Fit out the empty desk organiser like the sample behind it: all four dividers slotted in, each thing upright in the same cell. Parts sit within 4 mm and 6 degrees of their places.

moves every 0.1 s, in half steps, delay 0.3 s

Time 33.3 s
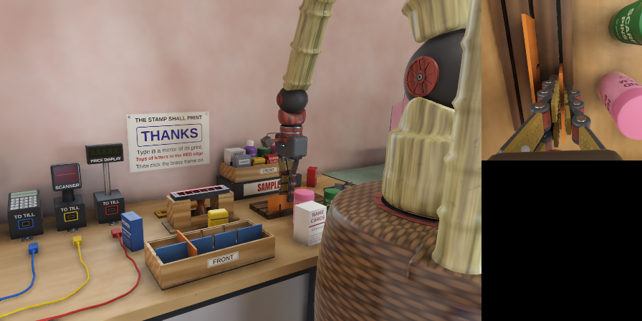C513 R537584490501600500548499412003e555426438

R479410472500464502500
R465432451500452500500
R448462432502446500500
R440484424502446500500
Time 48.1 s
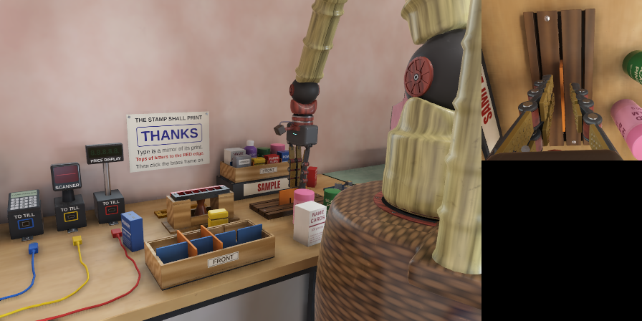C513 R546580505499600499548500412021e561426443

hold
hold
hold
hold
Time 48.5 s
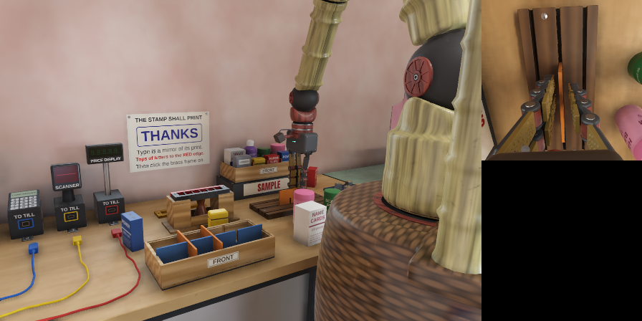C513 R546584505499600499548500412018e561429445

R500496498500500500482
hold
hold
hold
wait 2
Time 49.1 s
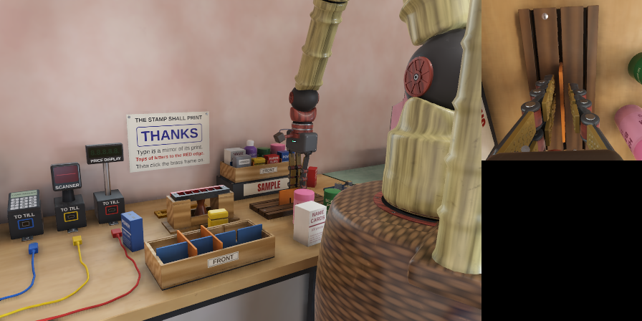C513 R546584505499600499548500412016e561429445

hold
hold
R501494498
R501476498
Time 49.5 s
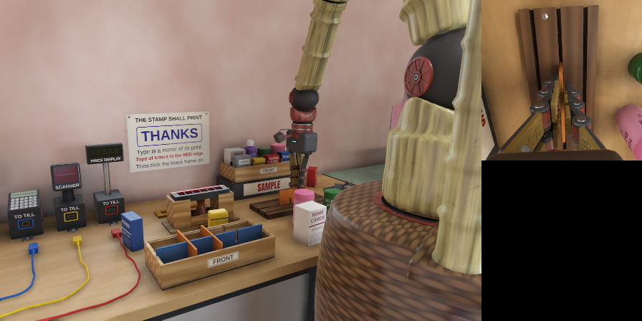C513 R546584505499600499548500412003e561429445

R500452498
R497422495502492500500
R492406483502480500500
R478414462502464500500
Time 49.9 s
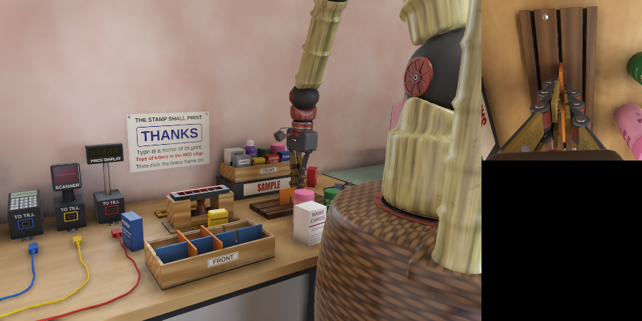C513 R546582505499600500548500412003e561429445

R463436441500452498500
R450466424500446498500
R444486413502444500500
R440498408502446500500
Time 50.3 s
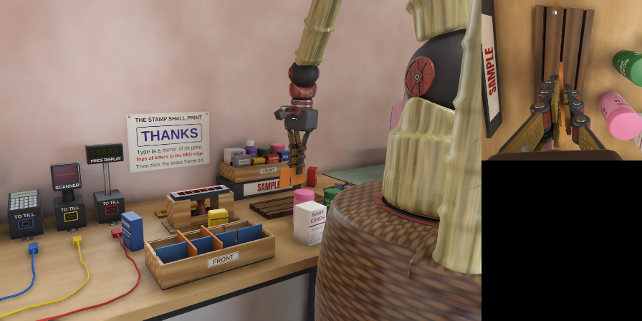C513 R543566501499600501563502422003e562418434

R440498408500446500500
R440498408500446500500
R440498408500444500500
R442498405502446500500
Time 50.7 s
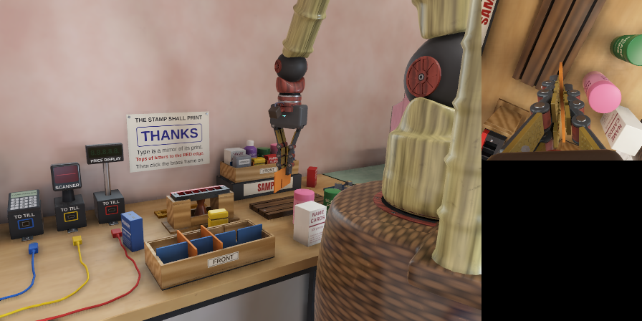C513 R532563484500600503587502451003e558412422

R440498408502446500500
R442500407500446500500
R440500408500444500500
R440502408500444500500
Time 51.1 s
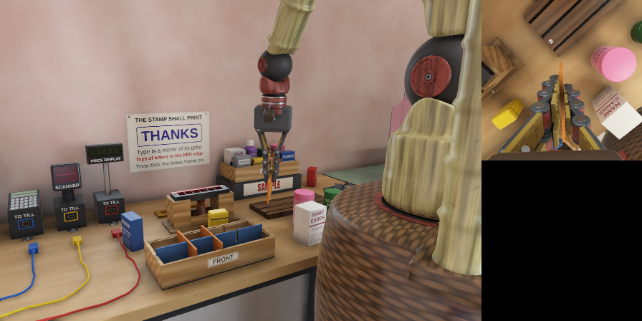C513 R520563465500600504599501487003e554409412

R441504410502446500500
R443506409500452500500
R446510412500458500500
R456514430500472500500
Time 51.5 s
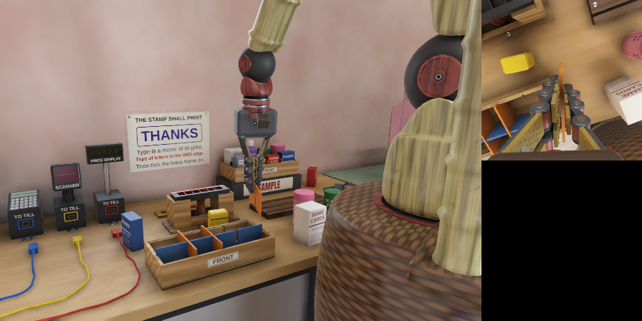C513 R508564447499600505597499525003e550407403

R470518454498484500500
R486512477
hold
R502498500
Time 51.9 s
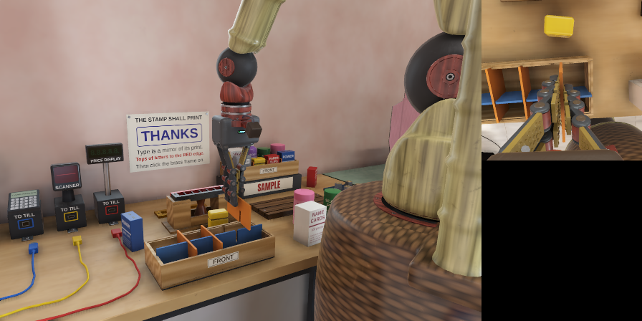C513 R498566432499600507587497549003e545408396

hold
hold
hold
hold
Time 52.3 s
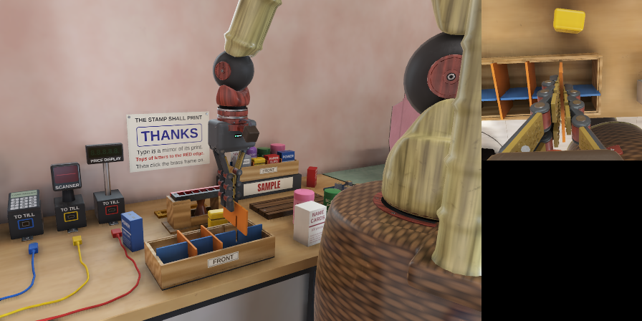C513 R497568430499600505587499550003e543408396

R505498503
hold
hold
hold
R502498500
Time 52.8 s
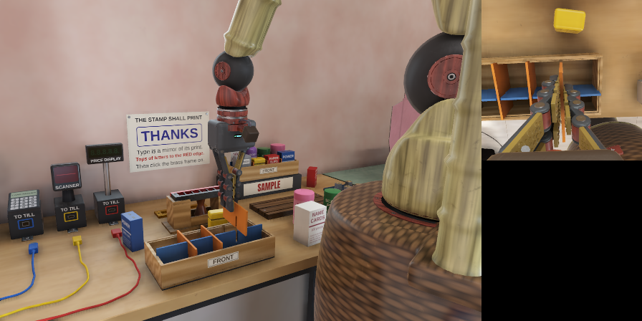C513 R497568430499600505587499550003e543409396

R500502502500500502500
R500506502
R502508501
R502506501
R502506501
